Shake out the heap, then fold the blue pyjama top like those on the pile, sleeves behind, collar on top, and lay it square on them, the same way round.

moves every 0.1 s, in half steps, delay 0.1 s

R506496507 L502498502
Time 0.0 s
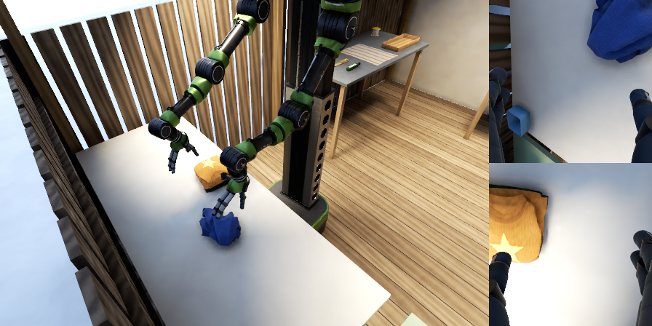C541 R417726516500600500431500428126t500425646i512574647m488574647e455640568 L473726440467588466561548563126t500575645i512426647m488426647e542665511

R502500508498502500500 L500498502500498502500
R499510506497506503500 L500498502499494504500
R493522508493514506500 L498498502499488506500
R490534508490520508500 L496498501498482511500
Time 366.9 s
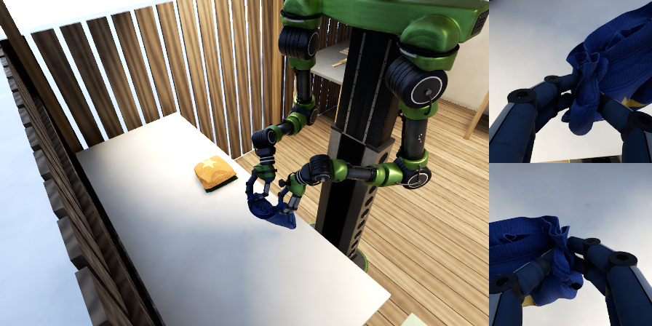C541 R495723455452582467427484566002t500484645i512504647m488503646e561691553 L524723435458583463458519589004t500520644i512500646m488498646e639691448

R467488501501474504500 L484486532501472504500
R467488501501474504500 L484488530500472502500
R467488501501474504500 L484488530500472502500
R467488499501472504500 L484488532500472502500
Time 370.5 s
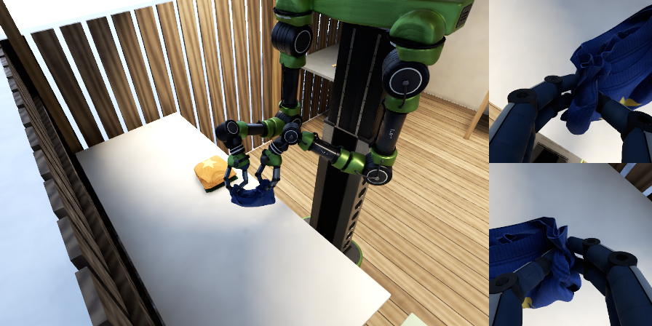C541 R476718461474579445404478514001t500484645i512503647m488502646e541695543 L511718462483581444414516549003t500519644i512500646m488498646e614695458

B482452525
B481448526
B479444529
B477441530
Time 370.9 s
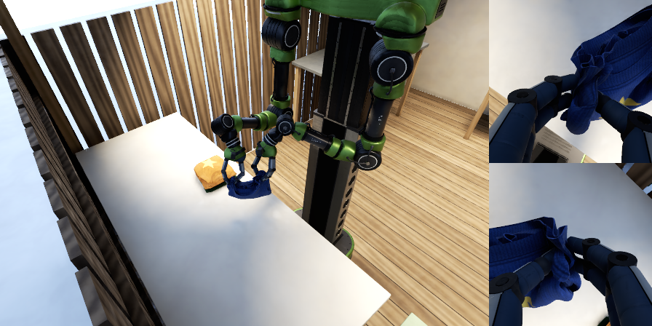C541 R473718472477579443403478508001t500484645i512503647m488502646e532695559 L508718475487581443411516543003t500519644i512500646m488498646e611695479

B476437532
B476434533
B475432535
B474430536
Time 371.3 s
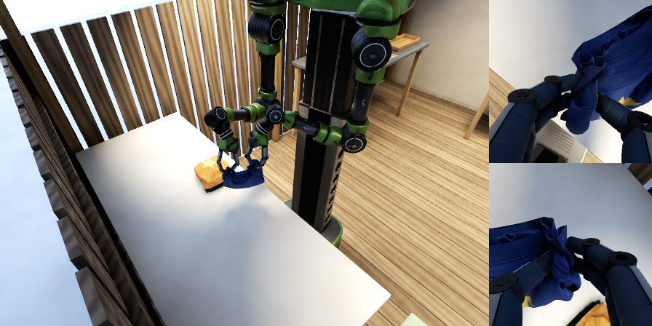C541 R467718489483579441403478498001t500484645i512503646m488502646e518695579 L501718496493581441407516534003t500519644i512500646m488498646e604695506

B474428537
B473427537
L501500504 B473426538
B473426538
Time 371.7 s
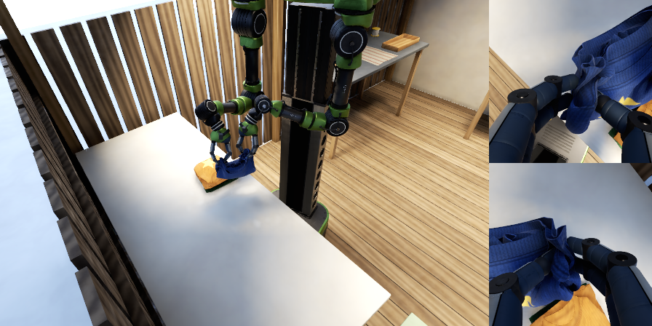C541 R458718505490579439403478487001t500484645i512503646m488502646e500695600 L492718516499581441404516524003t500519644i512500646m488498646e594695536

B473426538
B473427537
B473428537
B474429536
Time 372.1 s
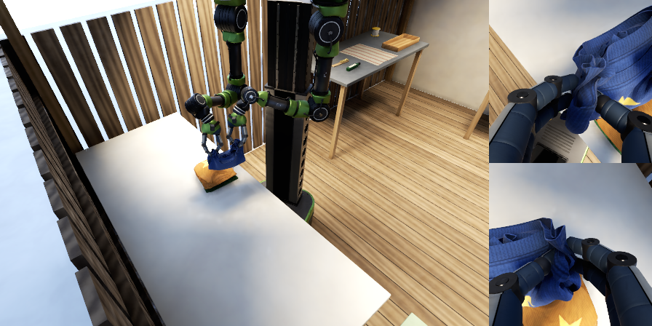C541 R448718521496579439405478477001t500485645i512503646m488502646e480695619 L481718535505581441402516513003t500519644i512500646m488498646e579695567

B475432535
B476434534
B477437532
B477440531
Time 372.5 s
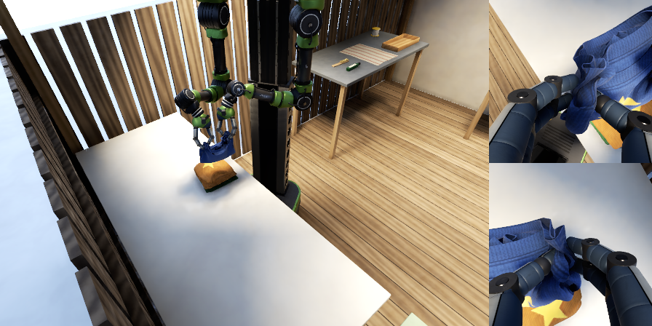C541 R438718535503579438408478468001t500485645i512503646m488502646e459695636 L468718552511581442401516503003t500519644i512500646m488498646e563695593

B479444529
B480447527
B482451524
B483456522
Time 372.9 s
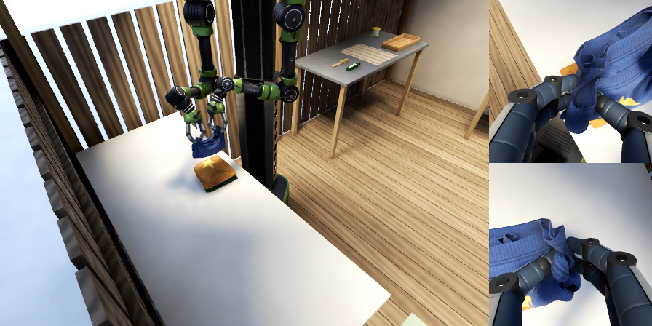C541 R428718545507579439411478461001t500485645i512502646m488502646e441695648 L457718564516581443401516495002t500518644i512500646m488498646e548695614

B485462520
Rm500483491 B487467518
B489472515
B491477512
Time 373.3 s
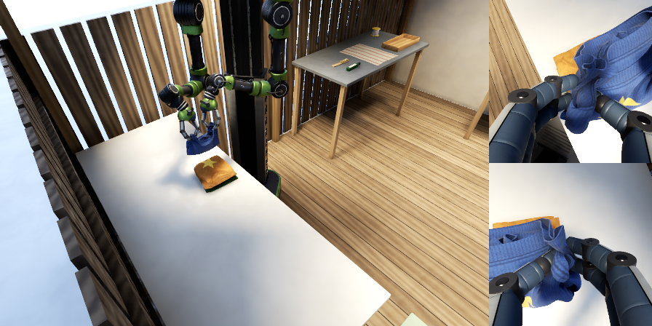C541 R421718551511579439413478456000t500485645i512502646m488502646e427695655 L449718572519581444402516490002t500518644i512500646m488498646e536695628

B493482509
B495488506
B497494503
hold
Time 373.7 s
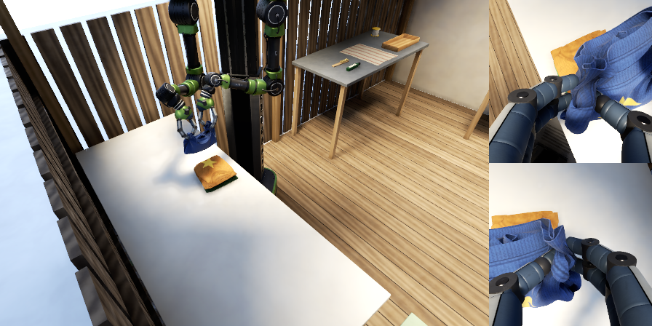C541 R417718554512579440414478454000t500485645i512502646m488502646e420695658 L445718576520581444402516488002t500518644i512500646m488498646e530695634

hold
hold
hold
hold
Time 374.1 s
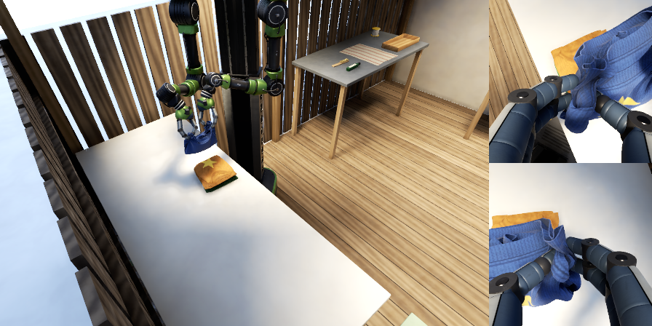C541 R418718554512579440414478454000t500485645i512502646m488502646e420695659 L446718575520581445402516488002t500518644i512500646m488498646e530695634

R498498502
hold
hold
hold
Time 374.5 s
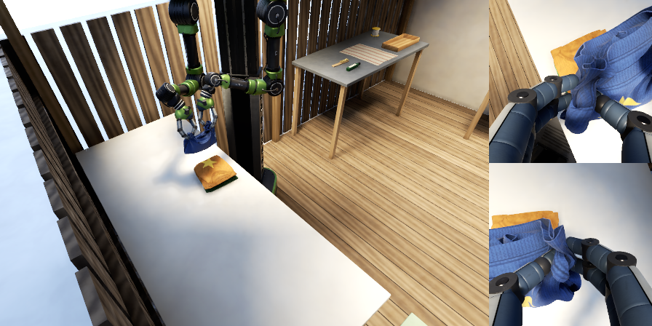C541 R418718554512579440414478454000t500485645i512502646m488502646e420695659 L445718576520581444402516488002t500518644i512500646m488498646e530695634

R502498502500500500500 L502498502
hold
hold
hold
hold
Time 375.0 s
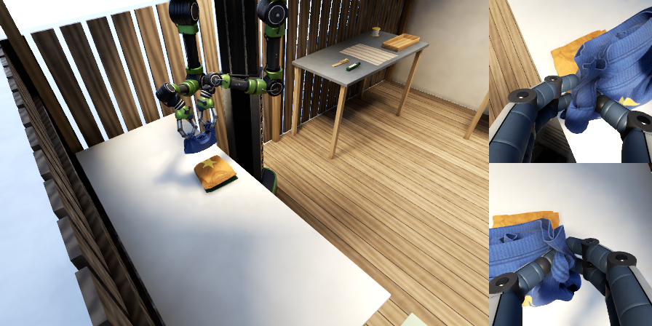C541 R418718554513579440414478453000t500485645i512502646m488502646e420695659 L445718576520581445402516488002t500518644i512500646m488498646e530695634

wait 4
R503502495 L504504499
R504506491 L507506494
R509510484 L510512490
R512516479 L513516485
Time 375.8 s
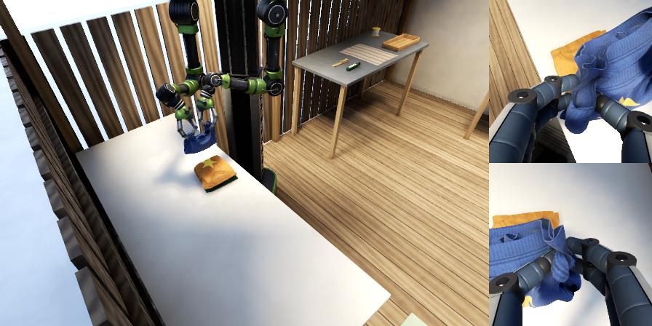C541 R418718554513579440414478453000t500485645i512502646m488502646e420695658 L445718575520581445402516488002t500518644i512500646m488498646e530695634

R513520475500502502500 L514522481
R514524472 L516526478
R513528473 L516528478
R513530475498502502500 L516530480
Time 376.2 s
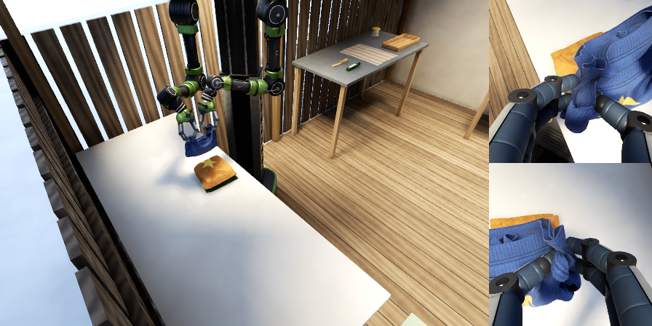C541 R420721550512579440414478454000t500485645i512502646m488502646e419695656 L447721572520581445402516488002t500518644i512500646m488498646e531695635

R513532477 L517532482
R514532481 L515534484
R513536483 L514538487
R512538487500502500500 L514540489
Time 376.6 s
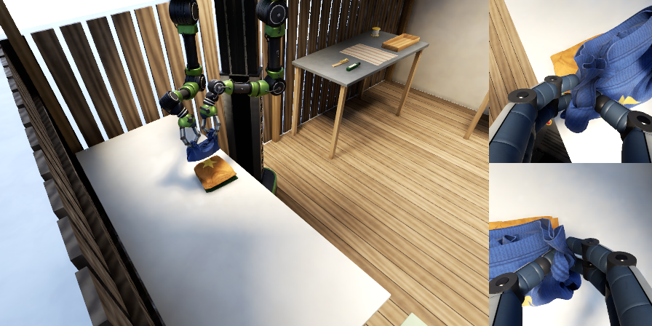C541 R421726546511579440414477454000t500485645i512502646m488502646e419695654 L449726568520581445402516488002t500518644i512500646m488498646e532695636

R510540488 L512540491
R510540488 L512540491
R511536485 L514538491
R513534485500500502500 L516536488
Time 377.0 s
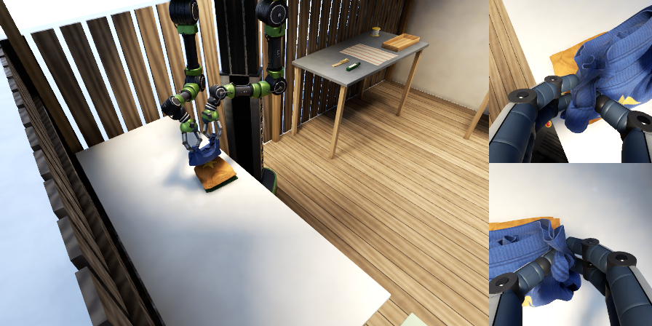C541 R423732544512579440414478455000t500485645i512502646m488502646e419695654 L451732566520581445402516488002t500518644i512500646m488498646e534695637

R516532480 L517534484502502502500
R518530478501500504500 L519532482
R519530475503502503500 L520530479
R521528475 L524528478502500502500
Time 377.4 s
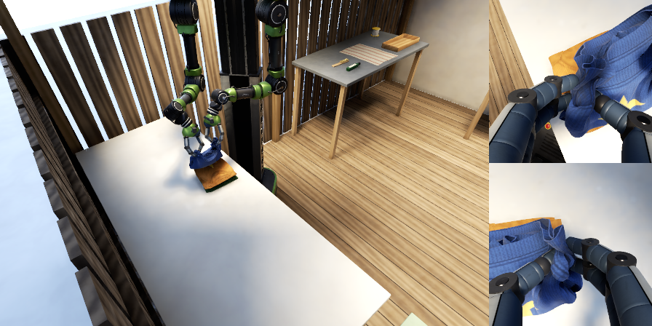C541 R425737542511579440414478454000t500485645i512502646m488502646e419695652 L452737564520581445402516488002t500518644i512500646m488498646e535694638

R521524475503502503500 L524526478502500502500
R519520475 L522522479504500501500
R516516480 L519518482502500502500
R515512483500500502500 L515512486502500502500
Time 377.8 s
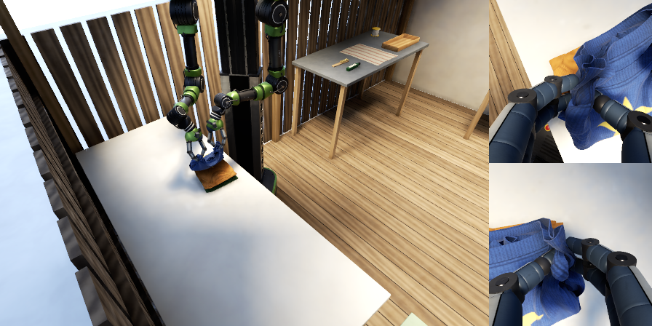C541 R428741537510580441414477454000t500485645i512502646m488502646e419694648 L456741560519582446402515489002t500518644i512500646m488498646e535694639

L510508492
hold
hold
hold
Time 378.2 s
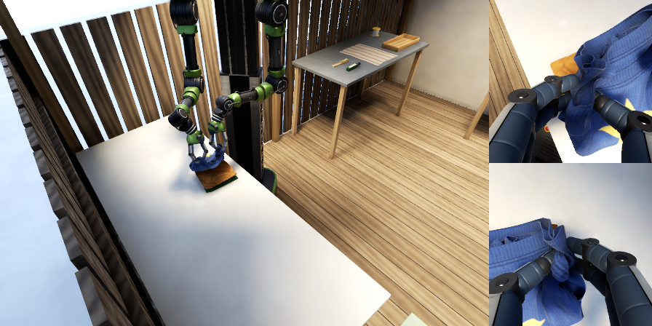C541 R430743535509581442414477454000t500485645i512502646m488502646e419694646 L457743557518583446402514489002t500518644i512500646m488498646e535694639

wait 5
R503504497502500502500 L504504501502500502500
R505508495503500503500 L508508498505500503500
R508514490508500507500 L511514494507500505500
R511518485508500509500 L514518489510500506500
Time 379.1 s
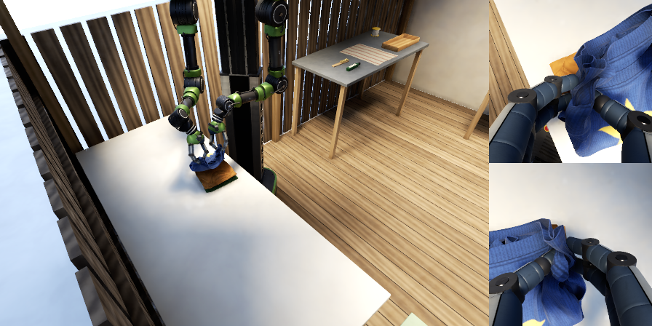C541 R430743535509581442414477454000t500485645i512502646m488502646e419694645 L458743557518583447402514489002t500518644i512500646m488498646e535694639

R512522481510502510500 L515522486512500508500
R514526479512502510500 L517526484512500510500
R514528479513502512500 L517530484514500509500
R514530481515500511500 L515532484514500509500
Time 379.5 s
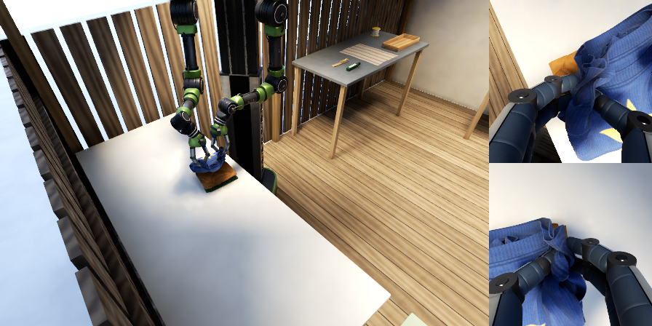C541 R432747533506584446415476453000t500485645i512502646m488502646e419693640 L459747555514586452401511489002t500518644i512500646m488498646e535694640

R513530483515500511500 L515532486514500509500
R511532485515500511500 L514532489515500511500
R511532485515500513500 L514534491517500513500
R510534488516500515500 L512534491517500513500
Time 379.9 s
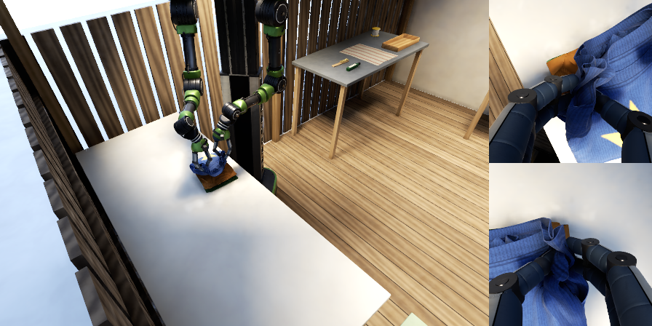C541 R433752530501588453417475451000t500485645i512502646m488502646e420691633 L461752552510590458401506490002t500518644i512500646m488498646e533694639

R511532485517500515500 L512534491517500513500
R510534488517500515500 L512536491519500514500
R510534488517500515500 L510536492519500514500
R508536490518500517500 L509536492519500514500
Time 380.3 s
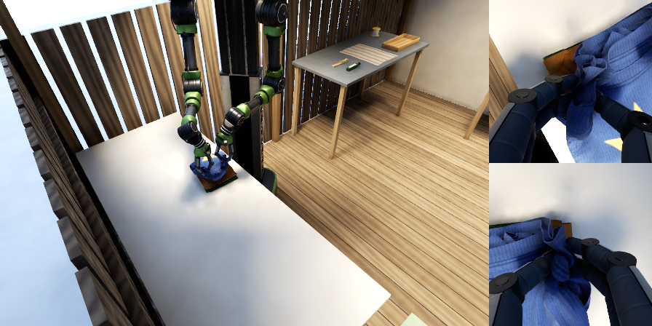C541 R435757528495592461419474448000t500485645i512502646m488502646e421689626 L463757550504594466400500490002t500518644i512500646m488498645e531695638

R507536492518500517500 L507538496519500514500
R505536495518502517500 L508538498519500514500
R503536497517500515500 L506536499517500515500
R503532497515500513500 L504532501517500513500
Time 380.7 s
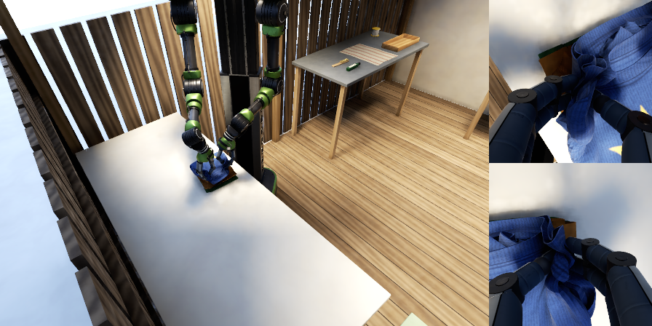C541 R436763527488595470421473446000t500485645i512502646m488502646e423686618 L464763549496597476401494490002t500518644i512500646m488498645e529695636

R500528500513500512500 L504528501514500509500
R498528500510500510500 L503526503512500508500
R498528500 L503524503
hold
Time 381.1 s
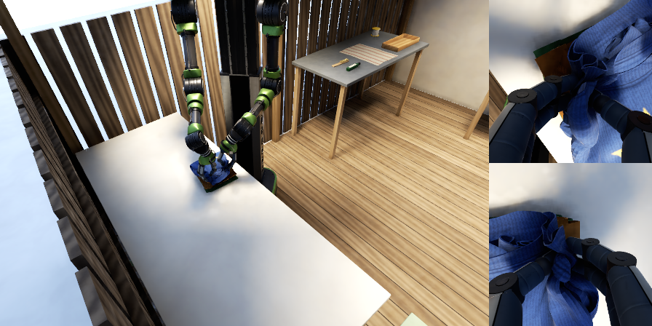C541 R436765526483596477422473444000t500486644i512502646m488503646e424681610 L464765549489598483401487489002t500518644i512500646m488499645e527695633

hold
hold
hold
hold
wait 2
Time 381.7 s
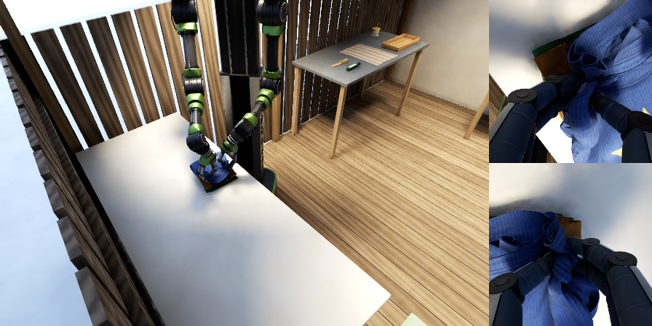C541 R437765526482596479423473443000t500487643i512503646m488503646e425681609 L464766549487598484402485489002t500518644i512500646m488499645e527695633

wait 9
R494518501 L501514504
R494510501 L501510504
R494504501 L501504504
R494498501 L503500505
L503498505
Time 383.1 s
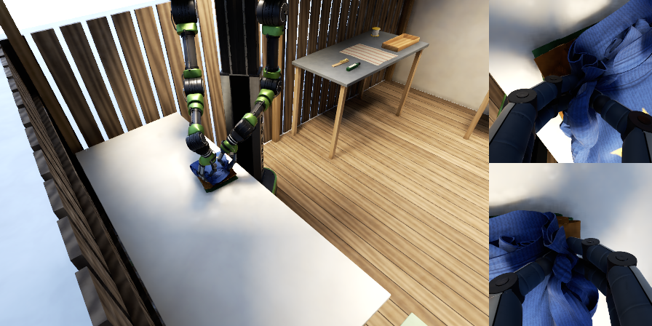C541 R436765526482596479423473443000t500486644i512503646m488503646e425681609 L464765548488598485402486488002t500518644i512500646m488499645e527695633

R497498503
L501502506
hold
hold
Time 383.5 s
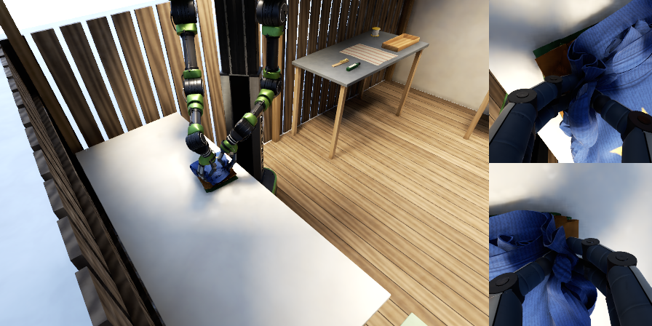C541 R436764526481596479423473443000t500486644i512503646m488503646e425682610 L464765548489598485402487489002t500519644i512500646m488499645e528695634

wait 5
R496500501 L503502505
R496500499t500518492i500488493m500487493 L505502505t500483493i500511493m500509494
R493500497t500504498i500505498m500504498 L506500507t500495498i500493498m500493499
R493500497t500490501i500518500m500518500 L508500507t500507501i500479500m500478501
R493498497t500486502i500520501m500523501 L508500507t500511502i500474501m500476502
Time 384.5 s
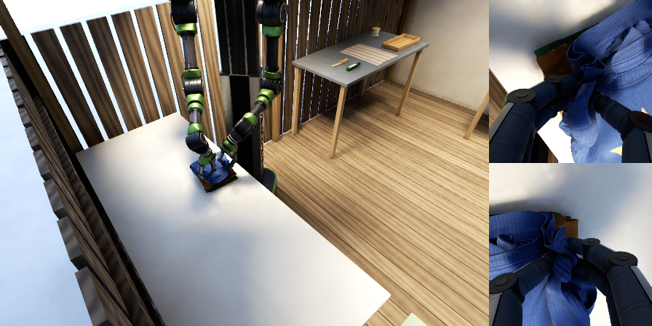C541 R436764526481596479423473443001t500486644i512504646m488504646e425682610 L464765548489598485402487489004t500518644i512498646m488497645e528695634

R493498497t500486502i500521501m500523501 L507498505t500511502i500476501m500479502
Rt500488501i500512500m500511500 L505496503t500508501i500487501m500489501
R496500501t500490501i500505500m500503500 L505496503i500495500m500496500
R498500500t500492501 L505496503
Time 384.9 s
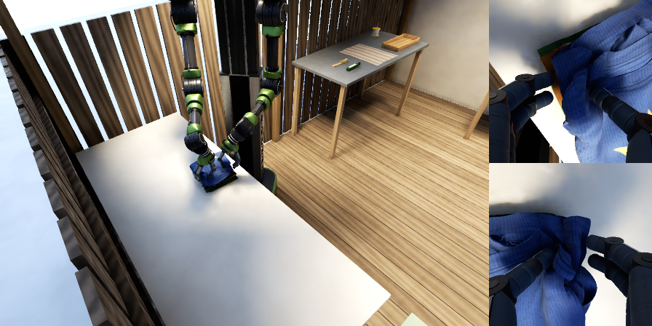C541 R435763525481596479423472443036t500474645i512526646m488527646e424681610 L465764549489598485401487489040t500530646i512473646m488473647e528695635

R498500500 L507496503
R498500500 L507496503t500499500
R496500501 L507496503
Rt500497501 L505496503t500498500
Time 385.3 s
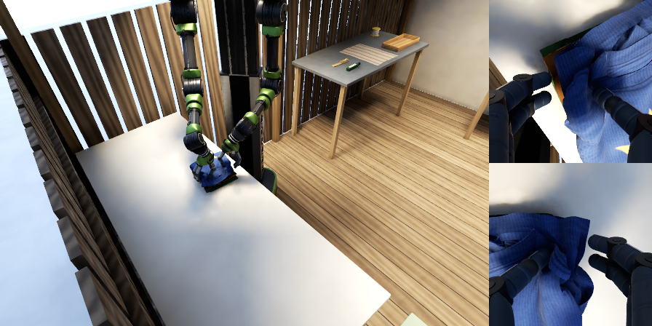C541 R434763524481596479423472443040t500470645i512527647m488527647e424681609 L466764549489598485401487489044t500533646i512472646m488472647e528695635

R496500501t500498501 L505496503t500498500
Rt500499501 Lt500497500
Rt500500501
Rt500502500
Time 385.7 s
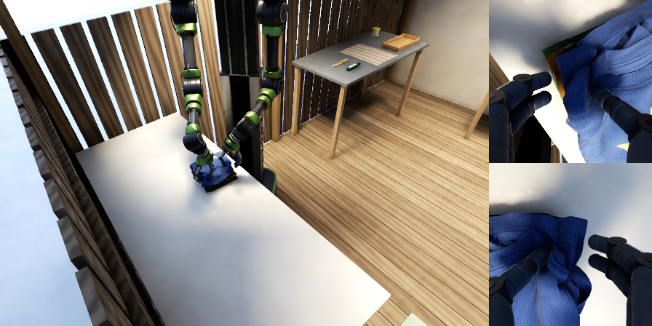C541 R433763524481596479423472443042t500468646i512527647m488527647e424681609 L467763549489598485401487489042t500531646i512472646m488472647e529695636

Lt500498500
Rt500503499
Rt500503499
Rt500504500
hold
Rt500503500
Lt500498499
Rt500503499
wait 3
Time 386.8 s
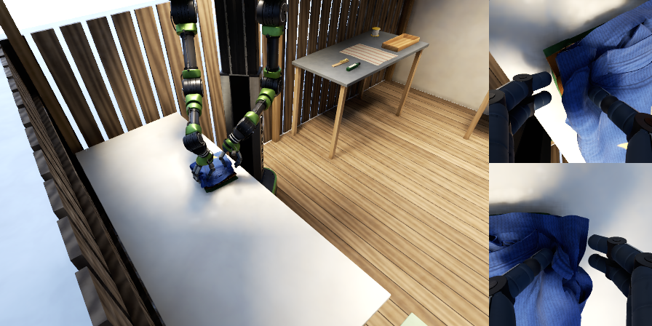C541 R433763524481596479423472443037t500473645i512527647m488527647e424681609 L467763549489598485401487489040t500529645i512472646m488472647e529695636

Lt500501500
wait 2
R500494502t500501500 L500494502
R500484502 L500484502
R500472502 L500472502
R498460502 L500460502
R498450502497502497500t500499500 L498450502499500496500
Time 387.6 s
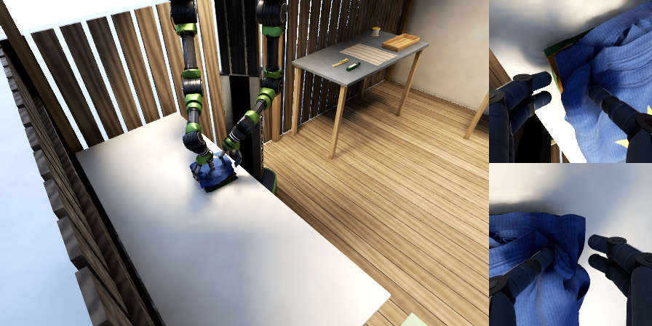C541 R433761524481596479423472443036t500474645i512527647m488527647e424681609 L467761549489598485401487489040t500529645i512472646m488472647e529695636

R499444504492504493500 L501444504496500491500
R499452504490506492500 L499450504496498491500
R499468504 L500466502496498493500
R499484504
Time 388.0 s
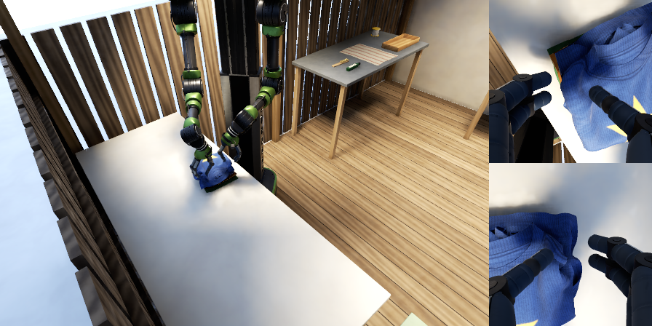C541 R433753524483596476421472446037t500473645i512527647m488527647e423683613 L467753549493598484401491488040t500529645i512472646m488472647e529695637

L500494500
hold
hold
R500496502t500498500i500501500m500501500 L501496504t500502500i500499500m500499500
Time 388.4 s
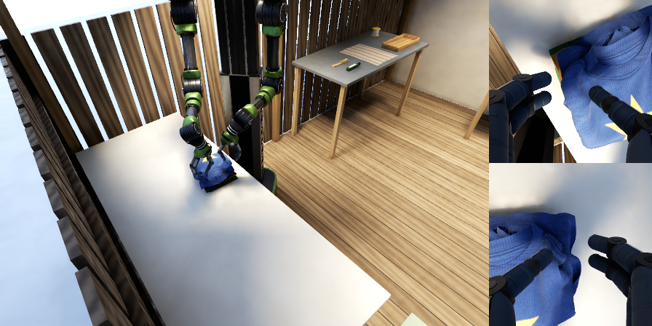C541 R433752524484596475420472447037t500473645i512527647m488527647e423684615 L467752549494598483401492488040t500529645i512472646m488472647e529695637

R497482505493502495500t500490500i500509500m500509500 L501482506497500495500t500510500i500491500m500490500
R495466505488506490500t500482500i500518500m500518500 L502464508493498487500t500518500i500482500m500482500
R491452508483508485500t500476500i500524500m500525500 L504452509490496482500t500524500i500476500m500475500
R491446508480510484500t500474500i500527500m500527500 L507446513489496480500t500525500i500474500m500473500
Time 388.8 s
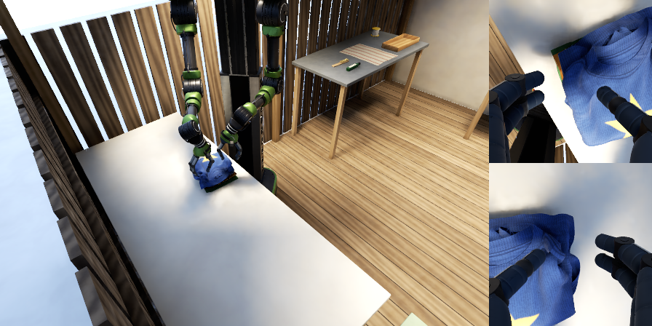C541 R433749524486595472419473449061t500460645i512538647m488538647e422685617 L468749550497598481401495488064t500541645i512460647m488461647e530695637

R490446508478510484500t500477500i500525500m500525500 L510446516489496480500t500521501i500476500m500476500
R488448509478512484500t500483499 L514448517489496480500t500515500m500485499
R486450509478512484500t500491499 L516450519489494480500
R484454512478510484500t500496500m500503499 L516454519491494479500
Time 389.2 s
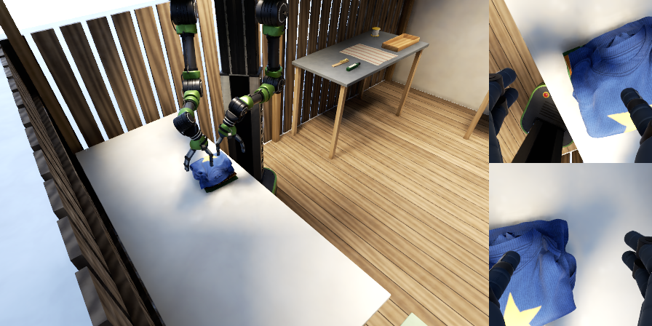C541 R431741525492592462414475456115t500434645i512566647m488566647e420688624 L469741552508597476401505486115t500566646i512434647m488434647e531695638

R484460512480510484500 L518458519492496481500
R484464512481508486500 L516464519492496483500t500501500
R486472509485508489500 L516472517493496485500
R490478508488506490500 L514478515494498489500
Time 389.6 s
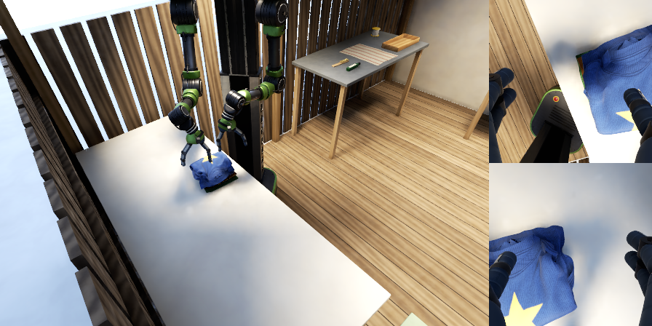C541 R429735526497588453409478464119t500431646i512567647m488567646e419691631 L472735554518594472402514483118t500568646i512433647m488433646e532694639

L508486510496498493500
hold
hold
hold
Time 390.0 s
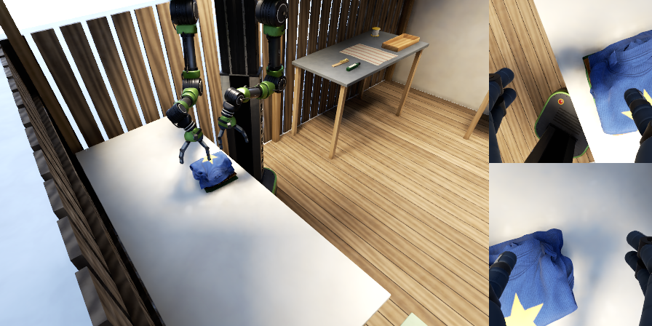C541 R428733527499586449408480466119t500431646i512567647m488567646e418692635 L474733556522593470403517481119t500569646i512433647m488433646e533694640

hold
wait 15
R500502502 L500504502
R500516502e500518500 L500516502e500518498
R500534502e500536500 L500536502e500536500
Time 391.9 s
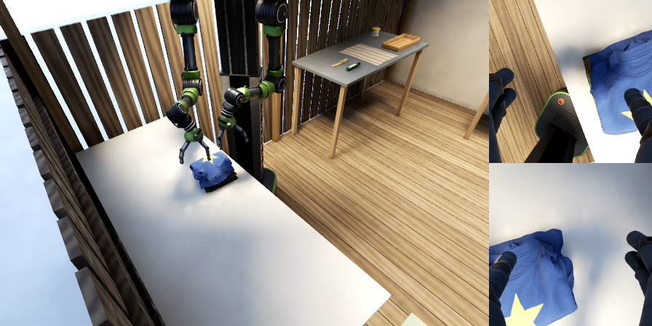C541 R428733527499586449408480467119t500431646i512567647m488567646e418692635 L474733555522593470403517481119t500569646i512433647m488433646e533694640

R500554502e500552500 L500554502e500552500
R500562502e500558500 L500562502e500558500
R500562502e500558500 L500562502e500558500
R500552502e500558498 L500550502e500558498
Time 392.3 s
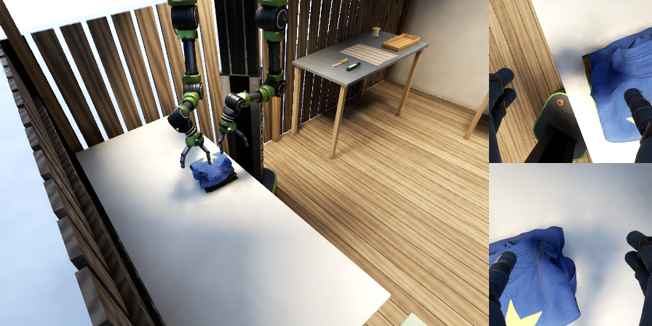C541 R428741527499586449408480467119t500431646i512567647m488567646e418698635 L474741555522593470403517481119t500569646i512433647m488433646e533701640

Re500542498 L500532502e498542498
hold
R500502502
hold
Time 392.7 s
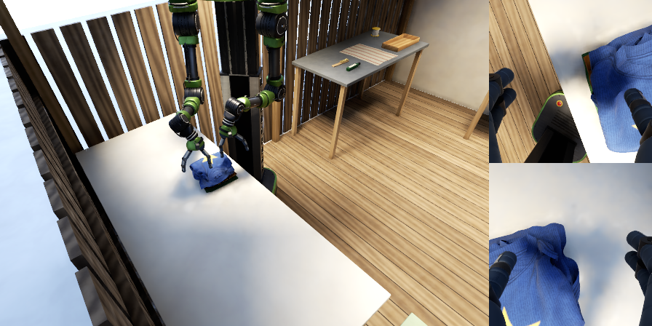C541 R428746527499586449408480466119t500431646i512567647m488567646e418705635 L474746555522593470403517481119t500569646i512433647m488433646e533708640

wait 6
R499500504t500507500i500495499m500493500 L503498497502498502500t500494500i500506500m500507500
R496500509498498498500t500512500i500489499m500487500 L504494491505498505500t500488500i500511500m500512500
R493500514495496497500t500511500i500489500m500488500 L506492478512494510500t500489500i500511500m500512500
R489498517493496495500t500511500i500488500m500488500 L504490471517492513500t500489499i500510499m500512500
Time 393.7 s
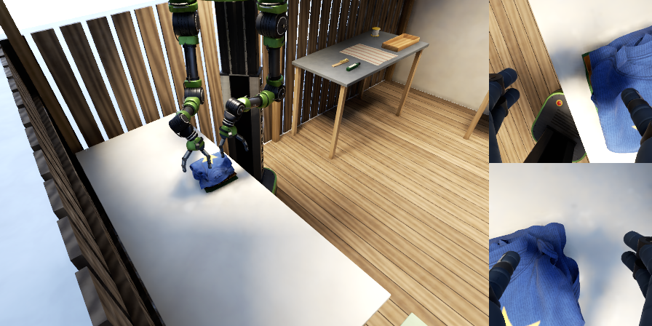C541 R428746527499586449408480466107t500437646i512561647m488561647e418706635 L474746555522593471403517481107t500563646i512438647m488439647e533708640

R488498519492494493500t500511500i500488500m500488500 L502490461520490516500t500489499i500511499m500512500
R486500521492494493500t500511500i500488500m500488500 L500490455523488520500t500489500i500511500m500512500
R486500521492494493500t500511500i500488500m500488500 L497490449525488521500t500487500i500513500m500512500
R488500521490494494500t500511500i500488500m500488500 L497490447525488521500t500487500i500513500m500512500
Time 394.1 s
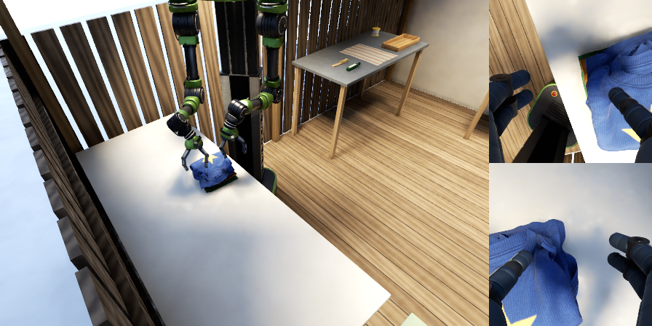C541 R426746530503584446408481464079t500451646i512547647m488546646e418706639 L474745550516597482403511478079t500549645i512452646m488454646e528708635

R490500521490494494500t500511500i500488500m500488500 L493492446525488521500t500488500i500512500m500512500
R490502521490492494500t500512500i500488500m500488500 L491494447525488521500t500488500i500512500m500512500
R491500516490492492500t500512500i500488500m500488500 L484494446525486521500t500497500i500502500m500502500
R493502516490492492500t500512500i500489500m500490500 L482496447525486521500t500489498i500509499m500508499
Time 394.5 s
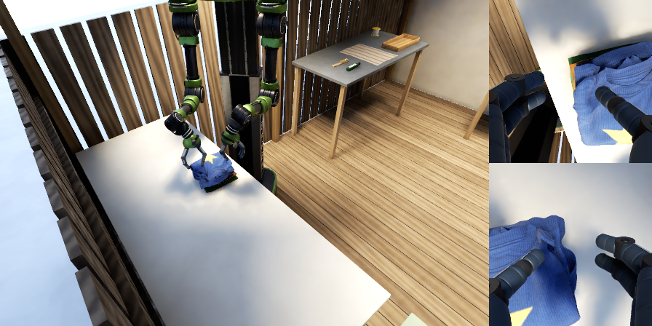C541 R424747532508581442409482462052t500464646i512533647m488532647e417707643 L473744542505600496404504472051t500534645i512466647m488467647e523708625

R495502513492494491500t500507498i500495499m500495499 L478496445525486521500t500499500i500501500m500501500
R496502511492494493500t500503500i500497500m500498500 L474496446525488519500t500491498i500508499m500508499
R500502510492494493500t500506498i500496499m500496499 L471498449519488514500t500501501i500502501m500501501
R502502508491494496500t500513496i500490497m500490497 L465498450516488509500t500494499i500505499m500505499
